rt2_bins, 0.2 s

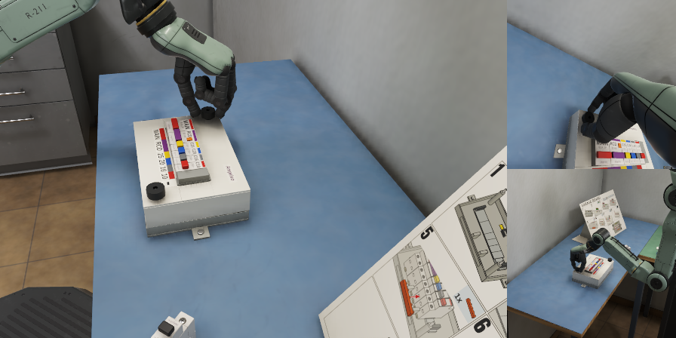R 350 -370 82, 0 0 -100, 39 -92 0, 14, tips 19 32 149, 21 77 150, 8 54 83, -13 51 74. Base. Camera -196 -732 451, 71 35 -61, 46 -89 3

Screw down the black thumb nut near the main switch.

0 128 128 128 128 128 128 222 121 129 129 135 127 129 128 128 128 128 128 128 128 128 128
